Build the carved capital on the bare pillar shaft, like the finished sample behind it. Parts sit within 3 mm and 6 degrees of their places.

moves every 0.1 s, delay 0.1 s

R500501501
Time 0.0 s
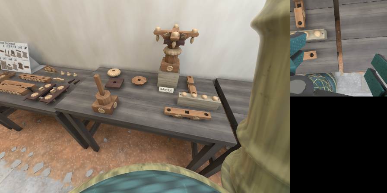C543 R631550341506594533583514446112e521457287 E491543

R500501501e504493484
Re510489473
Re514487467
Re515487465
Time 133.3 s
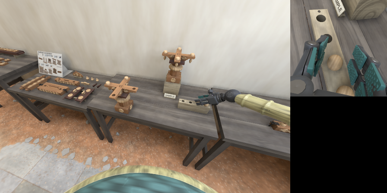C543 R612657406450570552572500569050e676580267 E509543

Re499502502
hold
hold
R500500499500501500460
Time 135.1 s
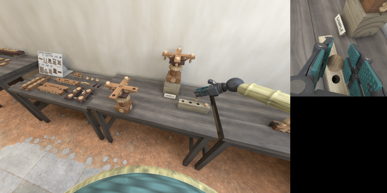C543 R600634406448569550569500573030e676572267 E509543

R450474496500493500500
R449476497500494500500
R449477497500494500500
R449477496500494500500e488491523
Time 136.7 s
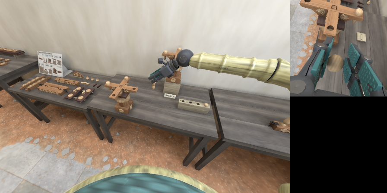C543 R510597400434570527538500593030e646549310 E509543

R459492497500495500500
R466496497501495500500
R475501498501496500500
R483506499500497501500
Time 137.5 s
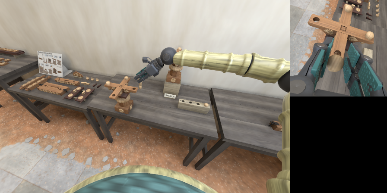C543 R490596399431569521529500596030e632548323 E509543

hold
R500501500
hold
R500500500
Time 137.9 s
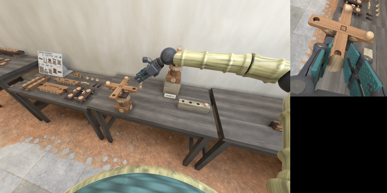C543 R490596399431569521529500596030e632548323 E509543

hold
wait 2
R490501505
R479501510
R474502513
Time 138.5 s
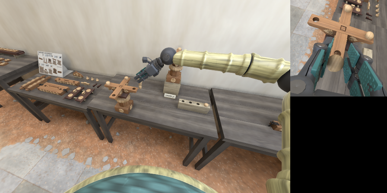C543 R489596400431569521529500596030e630548324 E509543

R476503512
R483507509
R490512505
R495517503
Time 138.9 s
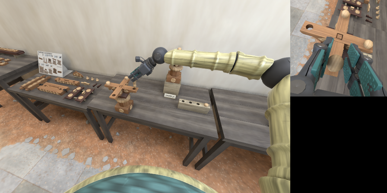C543 R479598404431569520528500596030e622549330 E509543

R498520501
R500522500
R500523499
R500522499
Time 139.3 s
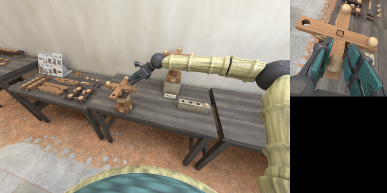C543 R478607405431569521529500596030e620553332 E509543

R499519500
R499514500
R500509500
R500504500
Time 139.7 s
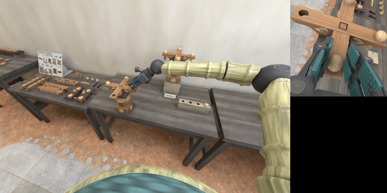C543 R478616405431569521529500596030e620557333 E509543

R500501500500500499515
hold
R500500499500500500500
hold
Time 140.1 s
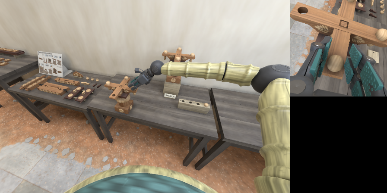C543 R478616405431570521529500596045e620557333 E509543

R500500500
hold
hold
hold
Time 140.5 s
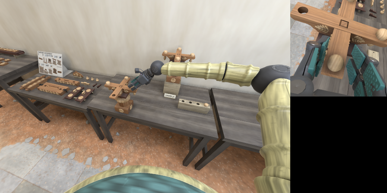C543 R478616405431570521529500596045e620557333 E509543

hold
R502493499
R506486498
R512480497500501500500
R520480497500503500500
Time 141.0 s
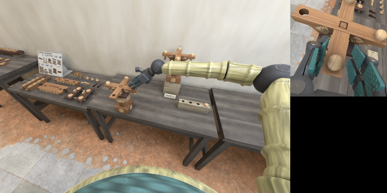C543 R480612405431570521529500596046e623554331 E509543

R534488497500507500500
R546498496500511500504
R552503496500512501500
R553507496500511501500
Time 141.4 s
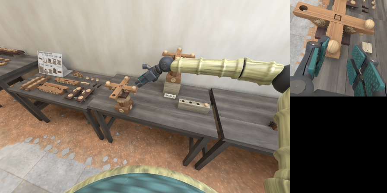C543 R494608403434569528539500592048e632549323 E509543

R553511497500510500500
R552511497500510500500
R551511497500510500500
R551512497500510500500
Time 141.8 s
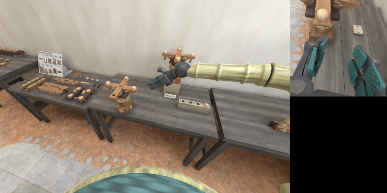C543 R517612402438568539553500585050e647548309 E509543

R552513497500510499500e528508468
R552514497500510499500e526509468
R552514497500510500500
R551513498500509500500
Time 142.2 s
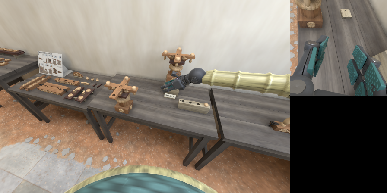C543 R540618400445568548566500576050e659551295 E509543

R551515498500509500500
R551515498500510500500
R551516497500510500500
R551515497500510500500
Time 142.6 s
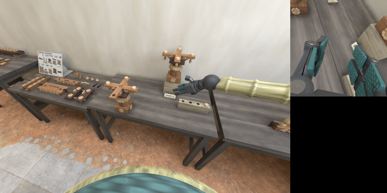C543 R566625399453568557577500564050e670556277 E509543

R551516498500510500500e516514469
R551516498500510500500
R551517498500510499500
R551516499500510499500
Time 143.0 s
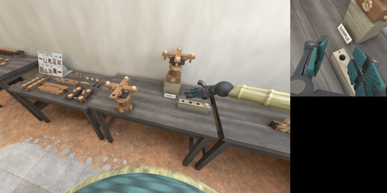C543 R586631398460568562585500553049e675560267 E509543

R550518499500510500500
R549518499500511500500
R546518499500510500500
R542518500500510500500e505512485
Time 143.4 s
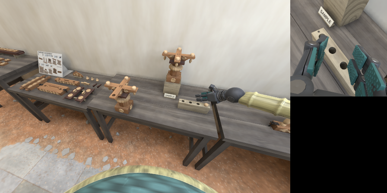C543 R608639397471567568592500540050e679564257 E509543

R535517501501510499500
R528516502501508499500
R519514503500506500500
R512513504500504500500
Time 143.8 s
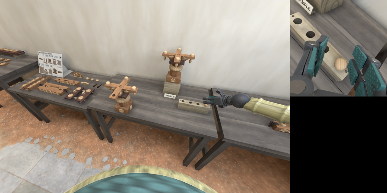C543 R624648397480567572596500527049e680569252 E509543

R505508502
hold
hold
R499499500
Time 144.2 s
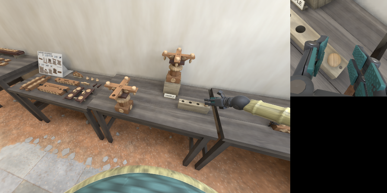C543 R628651398482567572597500524050e680570252 E509543

hold
hold
R498506503
R497512507
R498513508
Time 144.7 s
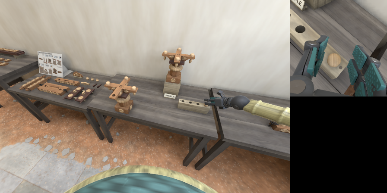C543 R628652399482567572597500524049e680571253 E509543

R498511505
R499509502
R499506502
R498504503
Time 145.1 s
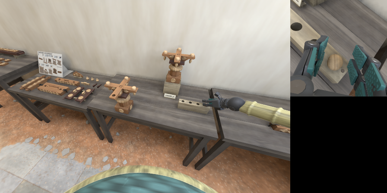C543 R627658401482567572597500524050e679572257 E509543

R498504503
hold
hold
R500499499500501500460
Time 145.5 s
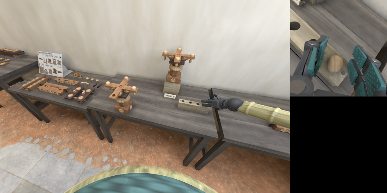C543 R627660402482567572597500524050e679573258 E509543

R499500499500501500460
R499500500500500500460
R499499500500500500464
hold
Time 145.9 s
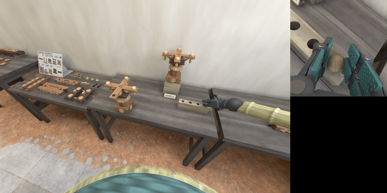C543 R627660402483567572597500523030e679573258 E509543

hold
hold
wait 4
R499487500
R499473500
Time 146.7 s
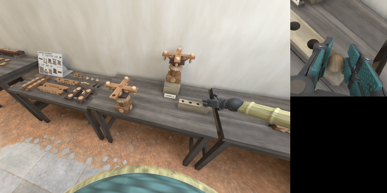C543 R627660402483567572597500523030e679573258 E509543

R498461499
R493455499500499500500e502489490
R477460497500495500500
R461468495500490500500
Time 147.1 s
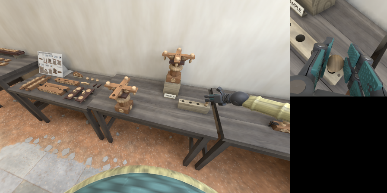C543 R626644402483567572597500523030e680568255 E509543

R452474495500489500500
R449478494500490500500
R448480493500490500500
R448481493500490500500
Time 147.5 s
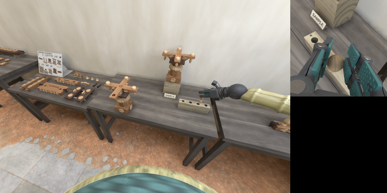C543 R607632400473567569593500537030e679562258 E509543

R448482493499491500500e492491520
R447482494500491500500e491492522
R447483493500491500500e491489521
R448484493500491500500e489489523
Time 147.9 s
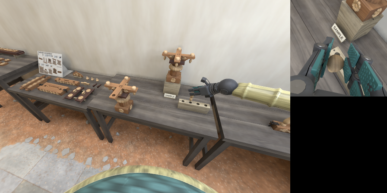C543 R584624397463567564587500550030e675558266 E509543

R447483493500491501500
R447483494500491501500
R447484493500492500500
R448485493500492500500
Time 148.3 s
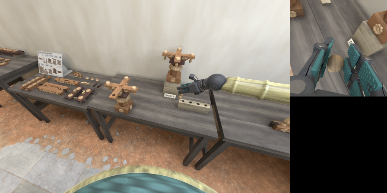C543 R561616394455567559579500561030e670552277 E509543

R448485493500491500500e482489528
R447485493500491500500e481491529
R447486493500492500500
R447485493500492500500
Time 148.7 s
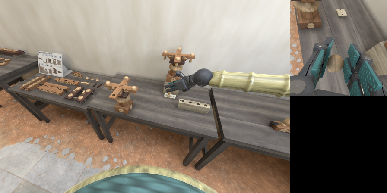C543 R535609391447567552570500571030e659545293 E509543

R447485492500491500500
R447486492500491501500
R447487493500492501500
R447487493500491500500e471492529
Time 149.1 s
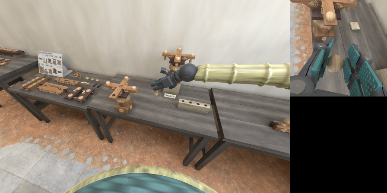C543 R515604388442567546562500579030e650540303 E509543

R447487493500491500500
R447488493500491501500
R447489493501491501500
R447489493500491500500
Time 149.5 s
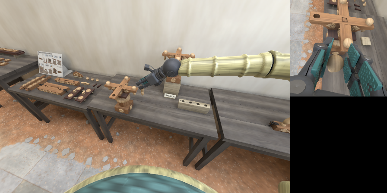C543 R491598385436567537551500586030e636536316 E509543

R450491493500491500500
R454493493500491500500
R460496494500491501500
R467498496500492501500
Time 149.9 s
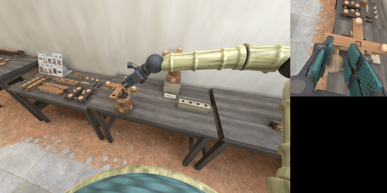C543 R469595382432568528538500592030e620534327 E509543

R476503497500494501500
R483506497501496500500
R491505498501498500500
R497502499
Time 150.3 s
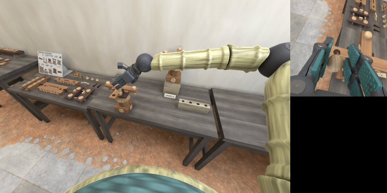C543 R458595381429567522529500596030e612538332 E509543

hold
hold
hold
hold
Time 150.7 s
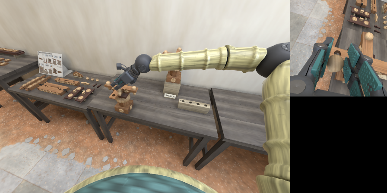C543 R457596381429567521529500596030e611538333 E509543

R489501505
R479502510
R474503512
R475503512
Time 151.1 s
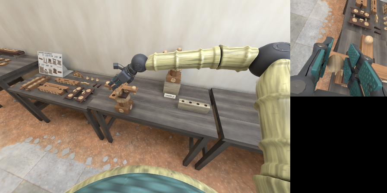C543 R451597384429567521528500596030e607539335 E509543

R483506509
R490511505
R495516502
R498520501
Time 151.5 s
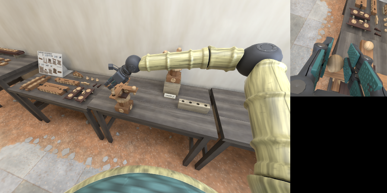C543 R444601387429567521529500596030e599540339 E509543

R499522500
R500524499
R500522500
R500518500
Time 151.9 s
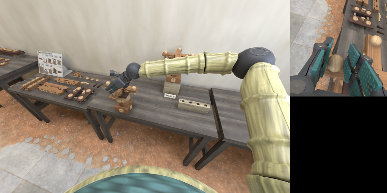C543 R444611387429567521529500596030e597544341 E509543

R500514500
R500510499
hold
R500501500500500500515
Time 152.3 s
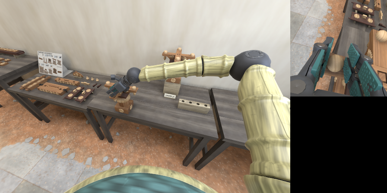C543 R444616387429567521529500596030e597547342 E509543

hold
hold
hold
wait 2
R502493499
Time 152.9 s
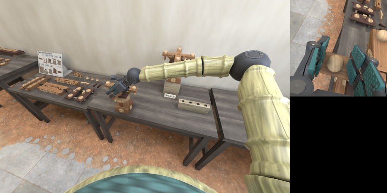C543 R444616387429567521529500596045e597547342 E509543

R506485498
R509477497
R512473495500500500504
R520470494
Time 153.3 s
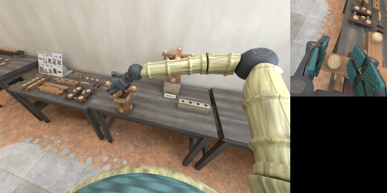C543 R448607386429567522529500596049e601543339 E509543

R526469492
R528474492
R526480492
R520484494
